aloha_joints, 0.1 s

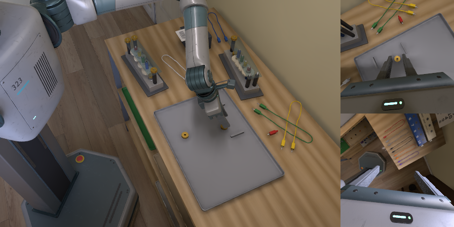R joints 22 131 -9 118 131 -87 15, 332 -502 1227, 0 0 -100, 0 -100 0, 128. L joints 93 39 -116 111 -124 70 103, 646 237 842, 40 14 -91, 33 -95 0, 37. Torso joints 699. Base. Camera 644 -458 1789, -17 57 -80, 97 26 -2
[1.619, 0.681, -2.032, 1.946, -2.173, 1.217, 1.796, 0.29, 0.382, 2.282, -0.152, 2.053, 2.292, -1.522, 0.267, 1.00, 0.699, 0.000, 0.000, 0.000]

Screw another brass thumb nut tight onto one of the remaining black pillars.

[1.621, 0.685, -2.034, 1.946, -2.172, 1.213, 1.792, 0.29, 0.382, 2.282, -0.152, 2.053, 2.293, -1.522, 0.267, 1.00, 0.699, 0.000, 0.000, 0.000]
